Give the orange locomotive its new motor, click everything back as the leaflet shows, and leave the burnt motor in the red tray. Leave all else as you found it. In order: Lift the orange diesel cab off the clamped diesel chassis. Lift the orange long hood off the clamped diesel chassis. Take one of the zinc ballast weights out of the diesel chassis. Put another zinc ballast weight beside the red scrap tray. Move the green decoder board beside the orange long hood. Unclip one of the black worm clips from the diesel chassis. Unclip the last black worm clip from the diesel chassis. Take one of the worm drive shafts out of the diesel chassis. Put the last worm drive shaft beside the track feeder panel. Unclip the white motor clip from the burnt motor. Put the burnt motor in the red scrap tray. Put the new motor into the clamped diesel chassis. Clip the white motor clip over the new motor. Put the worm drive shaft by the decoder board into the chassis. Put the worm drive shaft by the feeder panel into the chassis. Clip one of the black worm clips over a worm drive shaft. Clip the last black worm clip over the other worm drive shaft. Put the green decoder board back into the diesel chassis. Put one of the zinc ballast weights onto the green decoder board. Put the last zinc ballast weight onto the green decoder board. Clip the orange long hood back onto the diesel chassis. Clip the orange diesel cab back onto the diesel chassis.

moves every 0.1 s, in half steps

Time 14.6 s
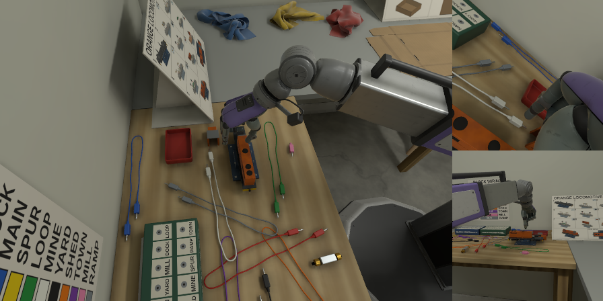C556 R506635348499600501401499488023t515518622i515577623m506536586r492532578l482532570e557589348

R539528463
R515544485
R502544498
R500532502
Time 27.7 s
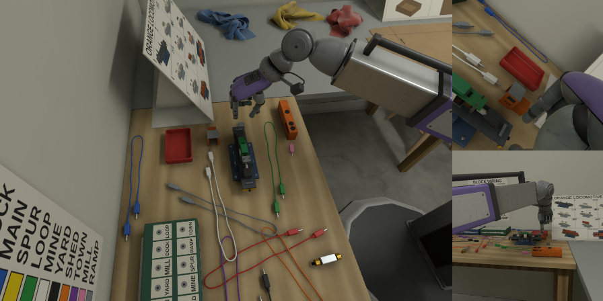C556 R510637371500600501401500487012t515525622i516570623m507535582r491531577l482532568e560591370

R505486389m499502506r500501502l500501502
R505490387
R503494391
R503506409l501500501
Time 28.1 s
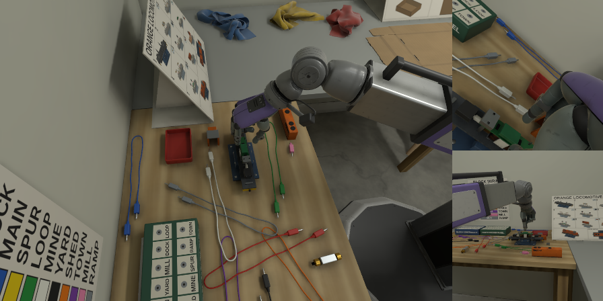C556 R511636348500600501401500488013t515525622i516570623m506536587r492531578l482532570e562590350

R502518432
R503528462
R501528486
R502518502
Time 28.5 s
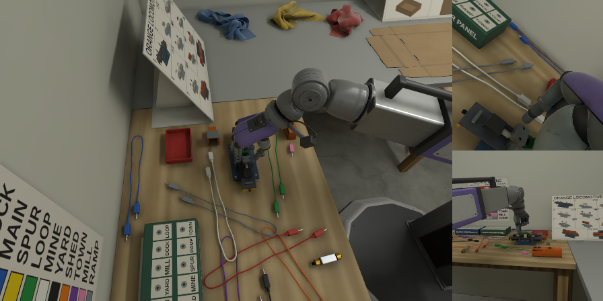C556 R511642341500600500401500487013t515525622i516570623m506536587r492532579l482532570e562594342

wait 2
R500498500
Rt500502500i500495500
Rt500506500i500492499
hold
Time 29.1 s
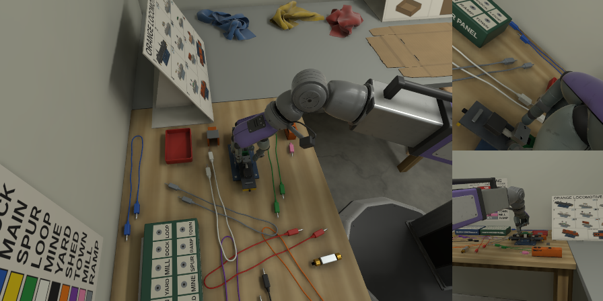C556 R511642341500600500401500487011t515526622i516568623m506536587r492532579l482532570e562595342

Rt500505500i501495499
Rt500505500i500501500
Rt500505500i500503501
Rt500503499i499500500m500500499r500500499
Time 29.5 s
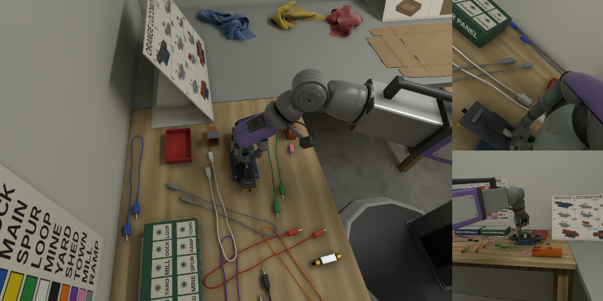C556 R511642341500600500401500487004t515532623i516566623m506536587r492532579l482532570e562595342

Rt500506497i500494499m500499497r500499497l500500498
Rt501510496i501489498m501498496r500499496l501499496
Rt501510496m501498496r500499496
R502496500t501511496i502489497m500498496r500499496l502499496
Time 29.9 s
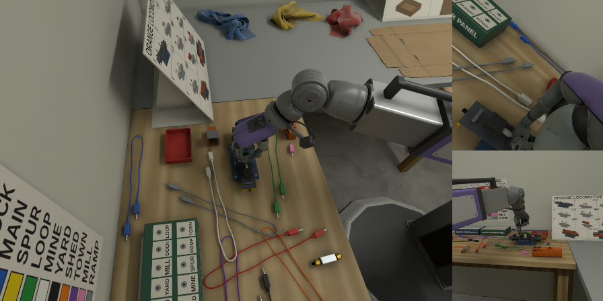C556 R511642341500600500401500487001t515534621i515564622m507535583r492531575l483531567e562595342

R500478500t501512496i502488497m500498496r500499496l502500496
R492462499500502500500m500499496r500499496l501500496
R461474495500508500500m500499496r500499496l501499496
R429500492500512500500m500499496r500499496l500499496
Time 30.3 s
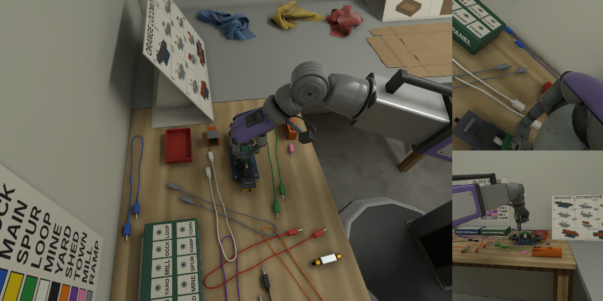C556 R508637341500600500401500490000t515534621i516564622m507533579r492529571l484531562e559591341

R407520490500514500500m500499496r500499496
R403530490500516500500m500499496r500499496l500500498
R403532490500518502500m500499496r500499496l500501498
R405532490500518502500
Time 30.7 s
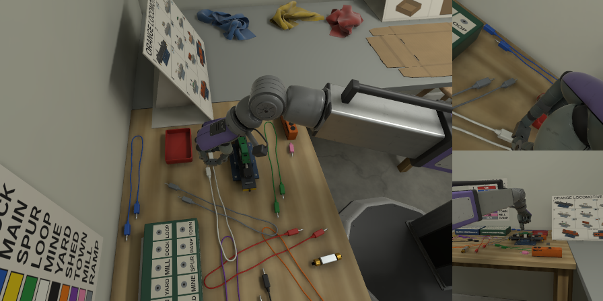C556 R488643338501600500400501501000t515534621i516564622m507532574r492528567l483530558e540595337

R405532488500516502500m500500497r500500497
R409532488500516502500
R429540492500512502500
R455542496502508502500
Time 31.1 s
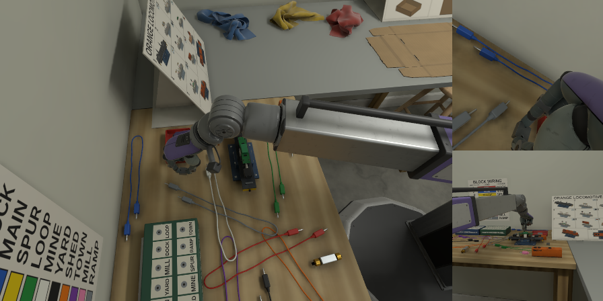C556 R469650336501600500401501512000t515534621i516564622m507532571r492528565l483531557e522601333

R482538499t502512496m500500499r500501498
R496526500
R502514500
hold
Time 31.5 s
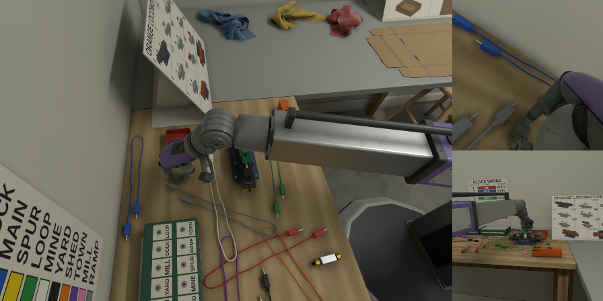C556 R466657336500600501401500514000t515534621i516564622m507532571r492529564l483531557e519607332

hold
hold
R502500502t501506498i501494499
R502498502t501500500i500501500r500500501
Rt500499500r500500501
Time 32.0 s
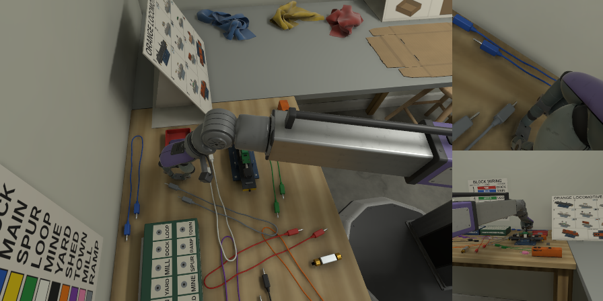C556 R466657336500600501401500514000t516534621i516565623m507532570r492529565l483531557e519607332

Rr500500499
Rt500498500i500499500r500500499
R502496500i500501500
Rt500497500i500502500
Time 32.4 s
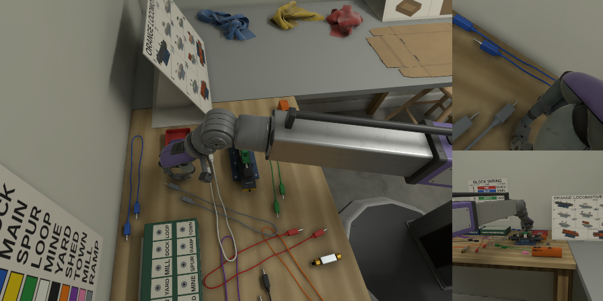C556 R466656336500600501401500514002t516532621i516566623m507532570r493529565l483531557e520607332

R502494500
R504476502t500496500i500502500m500500503r500500503l500500503
R510458503t500495500i500502500m500501507r499501507l500499506
R537450513498494500500m500500509r499501505l499500509
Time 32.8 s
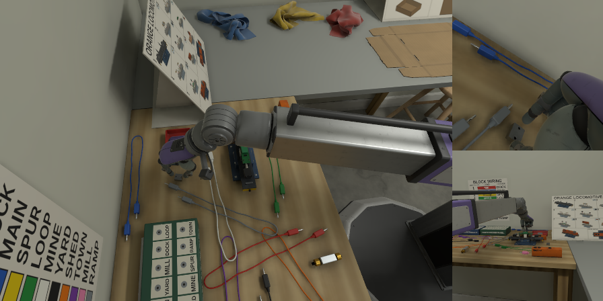C556 R467652336500600501401500514007t515528621i516569623m507532573r492529568l483531559e520603333

R566452521498488500500i499500500m500503510l500500505
R587460527500484500500i499500500r500501503l500501503
R595464528500484500500m500502504r500501503l500501502
R597466530500484500500m499501503r500501503
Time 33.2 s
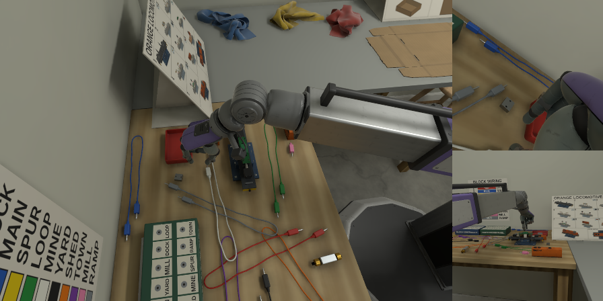C556 R483644341500600501400499504011t515526621i515569623m507535583r492530573l482531565e536596339

R599466530500484498500m499501503r499501503l500501502
R597466530500482498500m499501503r499501504l500501505
R593472528500484498500m500501502
R574492524498486498500l500501502
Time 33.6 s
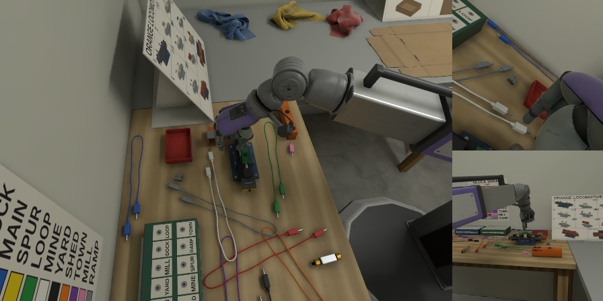C556 R503637347499600501400500492012t515526621i515569623m506536586r491532578l482532569e555591346

R551514516498490498500l500500502
R527526510
R510526503
R502516500
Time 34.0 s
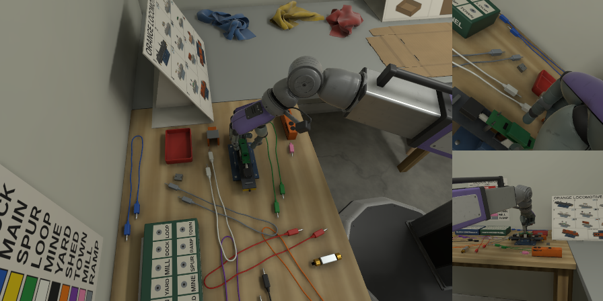C556 R510642349500600500401500488012t515526621i515569623m506536586r491532579l482532571e561595349

hold
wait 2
Rt500502500
Rt500504500i500499500
hold
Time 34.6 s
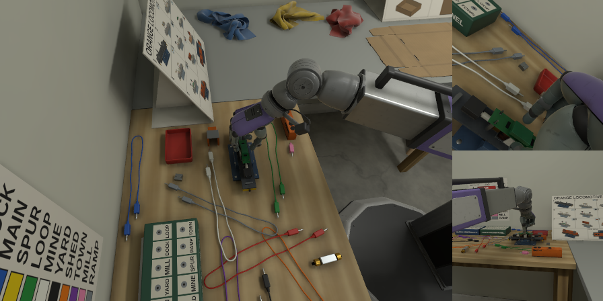C556 R510642349500600500401500488009t515528621i515569623m506536586r491532579l482532571e561595349

Rt499503500
Rt500503500i500498500
hold
Rt500503501i500498500
Rt500503501i500498500
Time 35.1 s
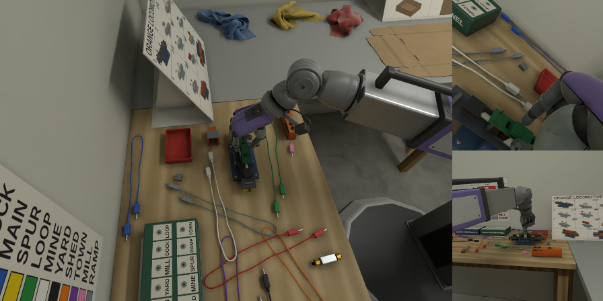C556 R510642349500600500401500488005t515531621i515567623m506536586r491532579l482532571e561595349

Rt500503500i500498500
Rt500504500i501497500
Rt500504500i501496500
Rt500501500i501495499
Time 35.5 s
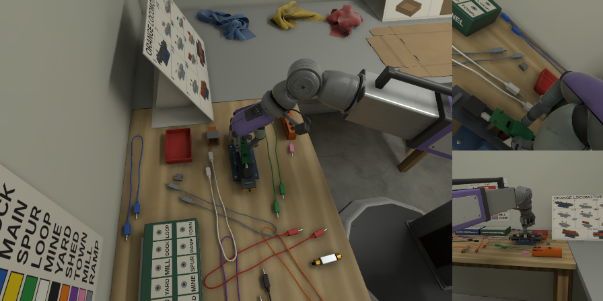C556 R510642349500600500401500488000t515535622i516564623m506536586r491532579l482532571e561595349

Ri500499500
Rt500505498i500495499m500500499r500499498l501500499
Rt501511496i501492498m500499496r501499496l501500497
Rt501513495i501488497m500498496l502499496
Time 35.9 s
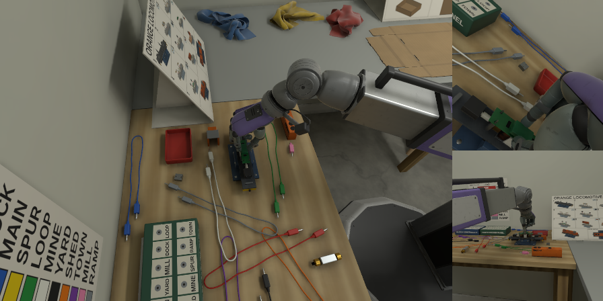C556 R510642349500600500401500488000t515535622i516563622m506536585r491531578l482532569e561595349

R500486500m500498496r500499496l502499496
R500464500m500498496r500499496l502500496
R512456497500496502500m500499496r500499496l501499496
R534468493500488502500i502489497m500499496r500499496l501499496
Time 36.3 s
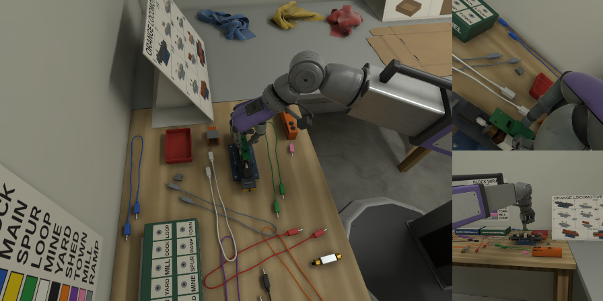C556 R510638349500600500401500487000t515536622i516562622m506534581r492530574l483531564e562591349

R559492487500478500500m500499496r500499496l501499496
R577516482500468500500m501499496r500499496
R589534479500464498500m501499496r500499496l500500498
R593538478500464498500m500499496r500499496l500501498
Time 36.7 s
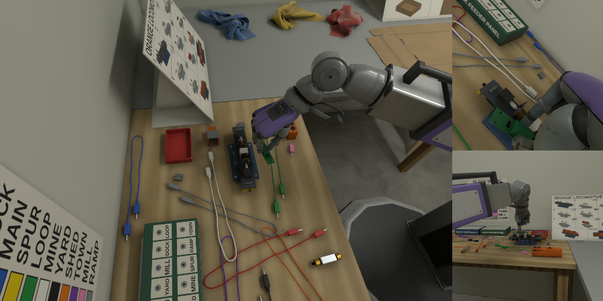C556 R523638346499600500405499470000t515536622i516562622m507533576r492529570l484530560e574593350

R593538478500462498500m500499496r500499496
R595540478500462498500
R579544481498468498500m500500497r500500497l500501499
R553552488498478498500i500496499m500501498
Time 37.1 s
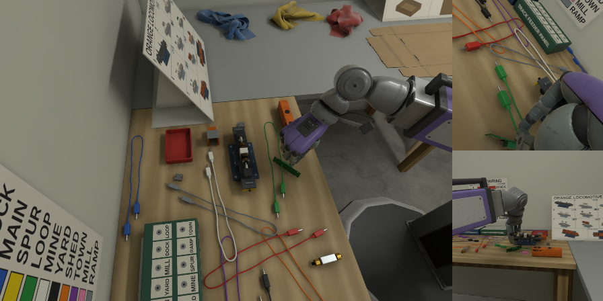C556 R544648341499600501417500444000t516543619i517555620m507532571r492528566l483531557e588600350

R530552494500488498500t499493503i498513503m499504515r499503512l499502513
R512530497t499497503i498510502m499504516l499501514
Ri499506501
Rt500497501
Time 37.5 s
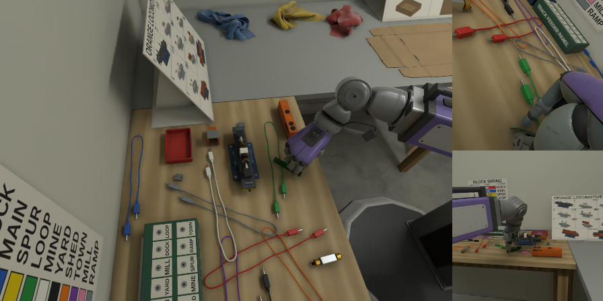C556 R548655340500600501420500440000t515539622i515564622m506535584r491531578l482532569e591606350

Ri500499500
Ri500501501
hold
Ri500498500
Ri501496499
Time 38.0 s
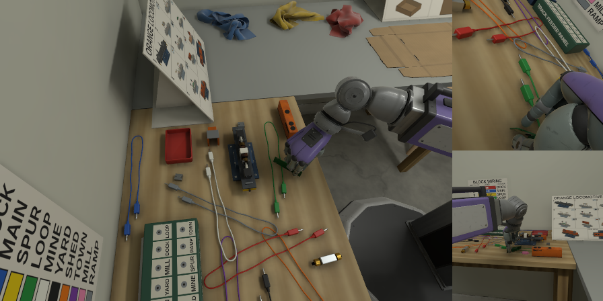C556 R548654340500600501420501440000t515537622i516564623m506536586r491531579l482532570e590606350

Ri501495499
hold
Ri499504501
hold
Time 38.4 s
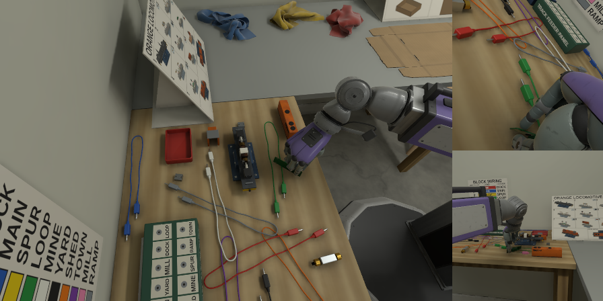C556 R548654340500600501420501440000t515537622i516562622m506536586r491531579l482532570e590606350

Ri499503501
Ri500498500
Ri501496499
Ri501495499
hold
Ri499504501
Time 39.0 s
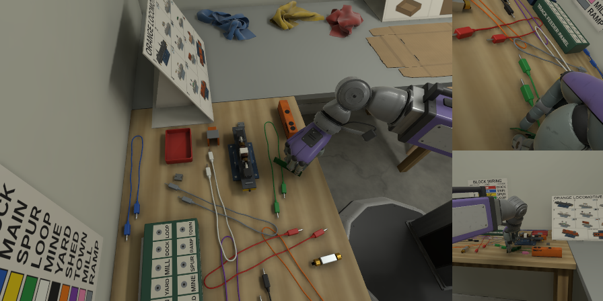C556 R548654340500600501420501440000t515537622i517559621m506536586r491531579l482532570e590606350

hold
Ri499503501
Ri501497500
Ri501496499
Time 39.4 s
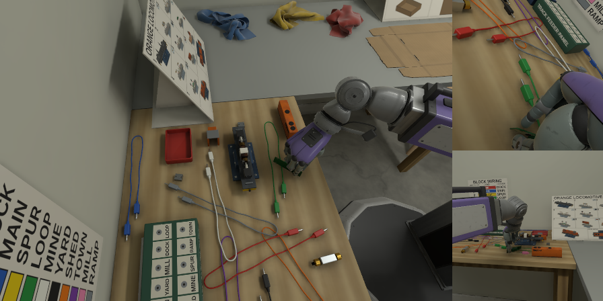C556 R548654340500600501420501440000t515537622i516563622m506536586r491531579l482532570e590606350

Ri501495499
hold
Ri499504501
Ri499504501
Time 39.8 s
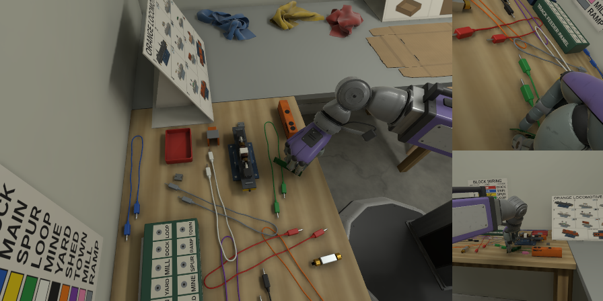C556 R548654340500600501420501440000t515537622i517559622m506536586r491531579l482532570e590606350

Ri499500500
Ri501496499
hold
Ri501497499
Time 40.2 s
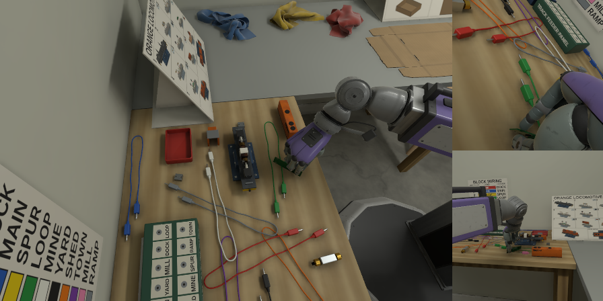C556 R548654340500600501420501440000t515537622i517558621m506536586r491531579l482532570e590606350

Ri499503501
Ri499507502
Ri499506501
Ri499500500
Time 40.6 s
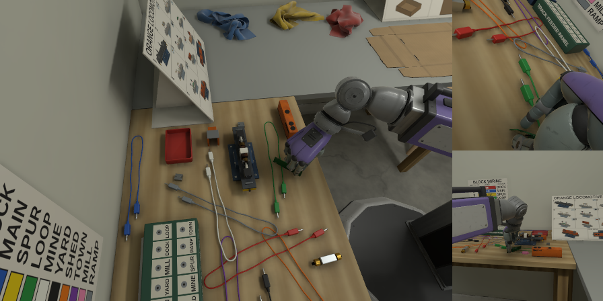C556 R548654340500600501420501440000t515537622i516563622m506536586r491531579l482532570e590606350

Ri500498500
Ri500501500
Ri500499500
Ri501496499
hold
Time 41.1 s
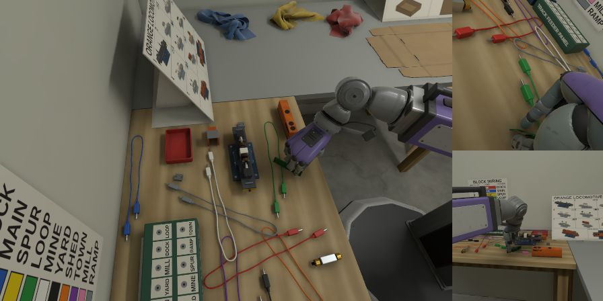C556 R548654340500600501420501440000t515537622i516561622m506536586r491531579l482532570e590606350

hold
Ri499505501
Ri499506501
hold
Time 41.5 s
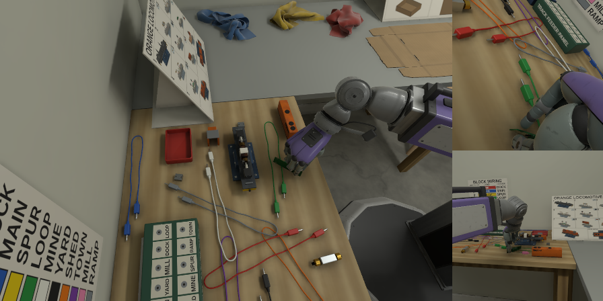C556 R548654340500600501420501440000t515537622i516562622m506536586r491531579l482532570e590606350

Ri500501500
Ri500501500
Ri500502501
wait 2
Ri500497500
Ri500496499
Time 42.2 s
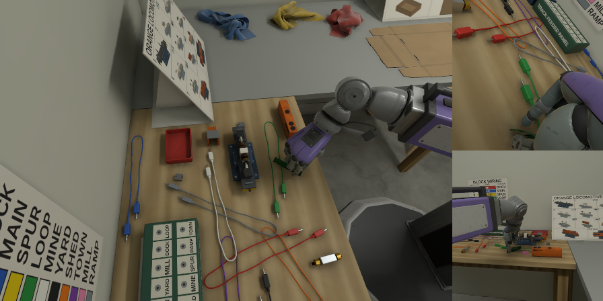C556 R548654340500600501420501440000t515537622i516565623m506536586r491531579l482532570e590606350

Ri500495499
hold
Ri500503501
Ri500503501
hold
Ri500497500
Ri500495499
